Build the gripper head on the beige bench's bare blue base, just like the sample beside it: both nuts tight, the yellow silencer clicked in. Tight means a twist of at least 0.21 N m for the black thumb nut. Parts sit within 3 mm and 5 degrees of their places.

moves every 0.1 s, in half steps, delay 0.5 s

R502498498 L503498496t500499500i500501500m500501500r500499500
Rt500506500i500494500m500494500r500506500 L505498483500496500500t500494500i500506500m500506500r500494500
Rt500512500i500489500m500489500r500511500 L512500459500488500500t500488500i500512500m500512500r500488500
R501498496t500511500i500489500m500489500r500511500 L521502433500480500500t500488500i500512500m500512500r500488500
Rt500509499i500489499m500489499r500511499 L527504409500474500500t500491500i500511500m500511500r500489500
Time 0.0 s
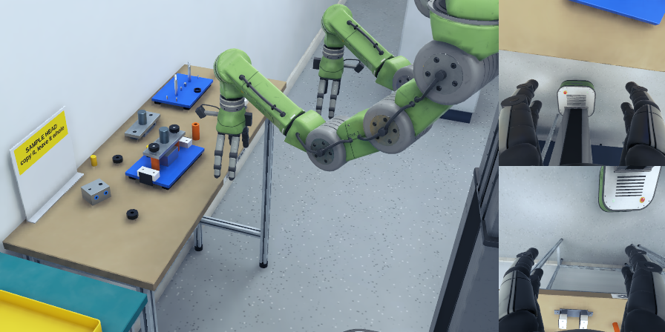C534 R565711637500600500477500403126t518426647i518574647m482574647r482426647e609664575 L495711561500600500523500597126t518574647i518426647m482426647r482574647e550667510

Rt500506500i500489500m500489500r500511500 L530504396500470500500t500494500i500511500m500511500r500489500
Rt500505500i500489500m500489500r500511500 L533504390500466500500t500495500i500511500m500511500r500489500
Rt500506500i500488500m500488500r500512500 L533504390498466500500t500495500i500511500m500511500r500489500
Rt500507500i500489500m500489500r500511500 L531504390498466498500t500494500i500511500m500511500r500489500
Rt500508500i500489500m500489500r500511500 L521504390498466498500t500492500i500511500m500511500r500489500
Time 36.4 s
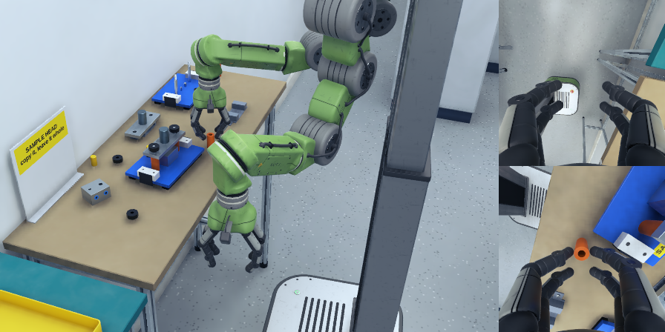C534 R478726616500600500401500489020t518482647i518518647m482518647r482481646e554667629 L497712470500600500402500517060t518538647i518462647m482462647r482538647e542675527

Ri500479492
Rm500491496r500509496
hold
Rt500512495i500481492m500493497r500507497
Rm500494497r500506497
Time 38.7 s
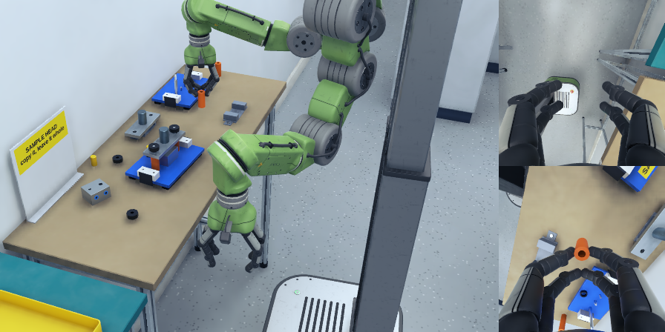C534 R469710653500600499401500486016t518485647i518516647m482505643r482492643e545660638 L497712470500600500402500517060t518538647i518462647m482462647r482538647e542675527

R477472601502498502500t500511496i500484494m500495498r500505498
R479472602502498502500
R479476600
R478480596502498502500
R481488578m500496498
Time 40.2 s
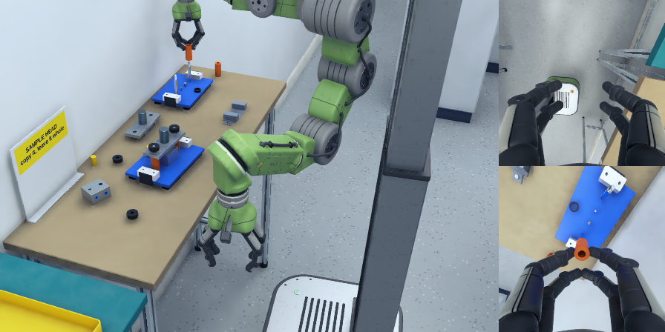C534 R455700712500600500402500482016t518485646i518516647m482505643r482492643e519645669 L497712470500600500402500517060t518538647i518462647m482462647r482538647e542675527

hold
R504504499
R504510499500498500500
R504512499
R502508500500500500500
R502508500t500510496i499485495m500496499r500504499
R502508498
R502506498
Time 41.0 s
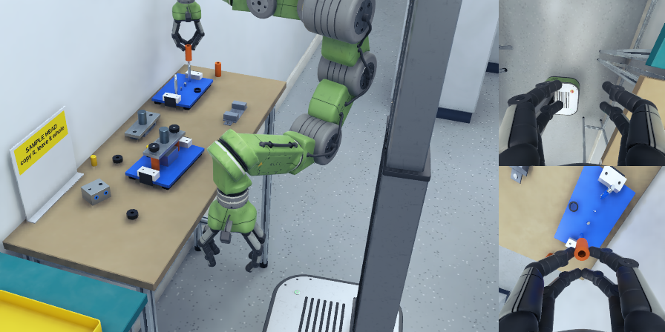C534 R456701712500600500402500482015t518485647i518516647m482505643r482493643e519645669 L497712470500600500402500517060t518538647i518462647m482462647r482538647e542675527

Ri499486494m500497498r500503498
Rt500509497i499486495m500498499
Ri499487495r500502499
R502502498i499487495
R502518498i499487495
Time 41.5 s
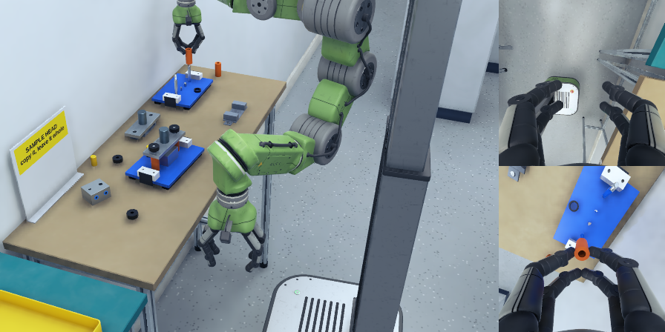C534 R456704712500600500402500482016t518485647i518516647m482505643r482492644e519646669 L497712470500600500402500517060t518538647i518462647m482462647r482538647e542675527

R502536498i499488495m500498499
R504548501
R502552500
R502550500t501508497i499488496m500499500r500501500
R502544498
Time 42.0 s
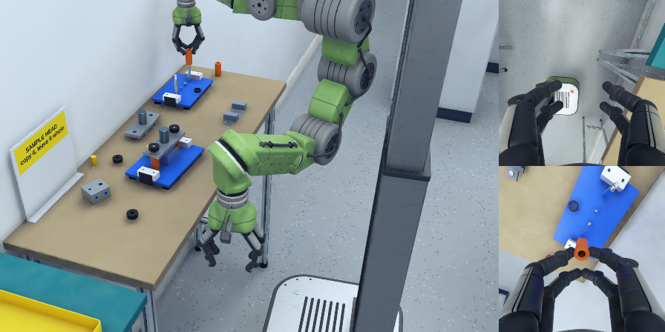C534 R455704712500600500402500482016t518484647i518516647m482505643r482492643e519647669 L497712470500600500402500517060t518538647i518462647m482462647r482538647e542675527

R502532498
R502522498t500508497i499488496m500499499r500502499
Ri499488496
Ri499489496r500501499
Ri499488496
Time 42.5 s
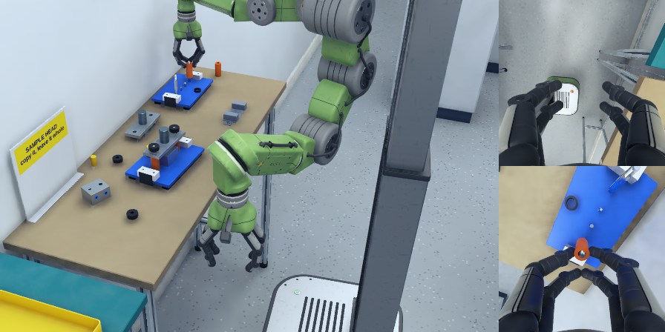C534 R455717712500600500402500482016t519485647i518517647m482506643r482492644e519651669 L497712470500600500402500517060t518538647i518462647m482462647r482538647e542675527

hold
Rt500506497i499490496r500502499
Rt500502499i500497499r500501500
Rt500499500i500501500m500501500r500499500
Rt500499500i500501500m500502500
Rt500498500i500502500m500503500r500498500
Rt500498500i500502500m500503500r500497500
Rt500495500i500506500m500509501r500493501
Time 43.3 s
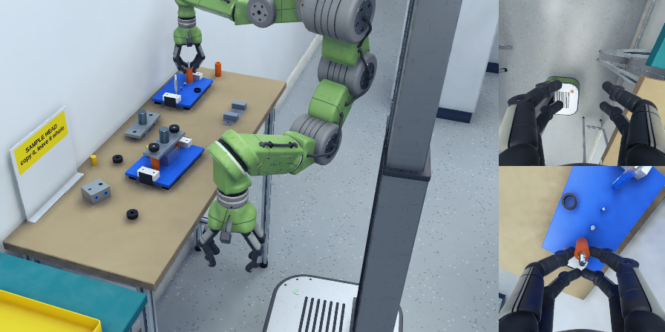C534 R455721712500600500402500482017t519484646i518517647m482506643r482491644e519652669 L497712470500600500402500517060t518538647i518462647m482462647r482538647e542675527

Rt500493500i500507500m500513503r500488502
Ri500505500m500513503r500489503
Rm500510502r500491502
Rm500506501
hold
Rr500498500
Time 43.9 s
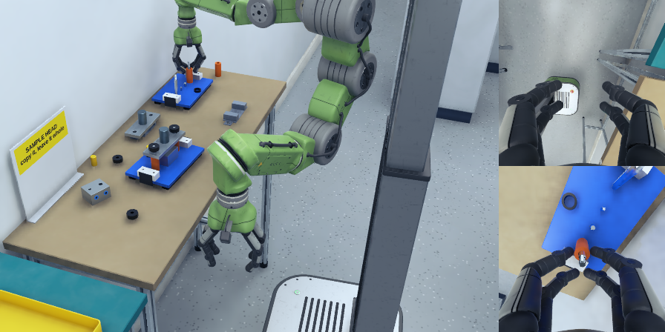C534 R455721712500600500402500482026t519480647i518522647m482512644r482487644e519652669 L497712470500600500402500517060t518538647i518462647m482462647r482538647e542675527

hold
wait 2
R502494500
R502476500
R504454501
R506440501
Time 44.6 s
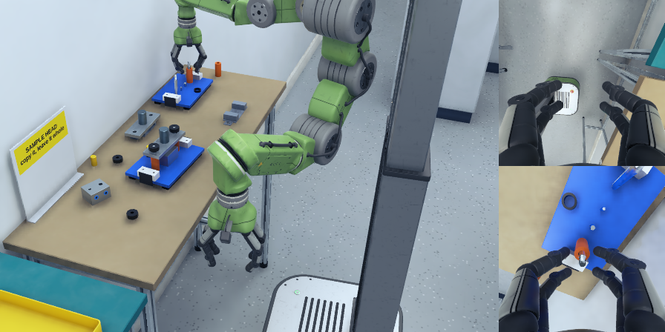C534 R455721712500600500402500482034t519475647i518525647m482524646r482475646e519652669 L497712470500600500402500517060t518538647i518462647m482462647r482538647e542675527

R509438506t500498500i500501500m500502500r500499500e501486504 Le500498500
R521450518498496500500e504490511
R535470533
R551488552500494498500r500499500
R563504565500492498500
R567522567500490500500
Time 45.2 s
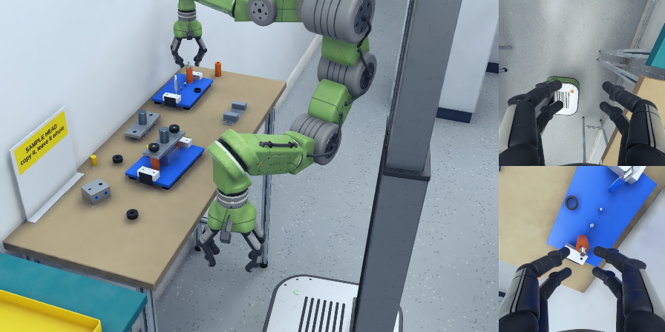C534 R456713712500600500402500482034t519475647i518525647m482524646r482475646e520650668 L497712470500600500402500517060t518538647i518462647m482462647r482538647e542675527

R565536565500492500500
R557540555500494500500
R545534545500494500500
R529530528
R516526513
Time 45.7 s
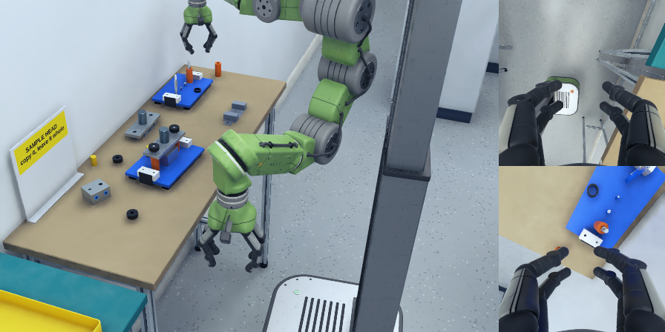C534 R465707723500600500403500477037t519473647i518526647m482526646r482474646e524650673 L497712470500600500402500517060t518538647i518462647m482462647r482538647e542675527

R507516503
R502504500502500500500
R500498498
hold
R502498498
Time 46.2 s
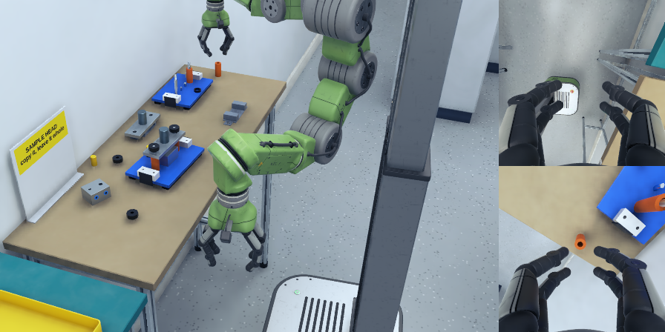C534 R478716736500600499404500472037t519473647i518526647m482526646r482474646e530653679 L497711470500600500402500517060t518538647i518462647m482462647r482538647e542675527

hold
hold
hold
hold
hold
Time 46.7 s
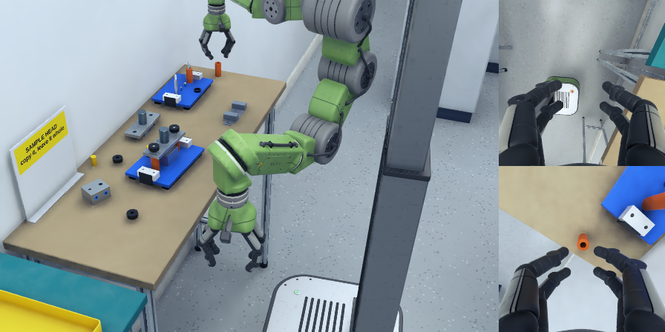C534 R479718736500600500404500472037t519473647i518526647m482526646r482474646e530654679 L497712470500600500402500517060t518538647i518462647m482462647r482538647e542675527

hold
hold
R501498496
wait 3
R501516496
R499532494
R499538494
R500530498
R502518498
R502506498
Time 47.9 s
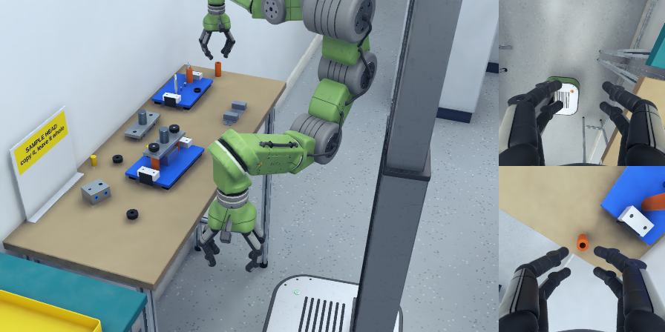C534 R479718736500600500404500472037t519473647i518526647m482526646r482474646e530654679 L497712470500600500402500517060t518538647i518462647m482462647r482538647e542675527

hold
Rt500503500i500496499m500498500r500502500
Rt500509500i500491499m500492500r500508500
Rt500512500i500488500m500488500r500512500
Rt500508500i500493500m500492500r500508500
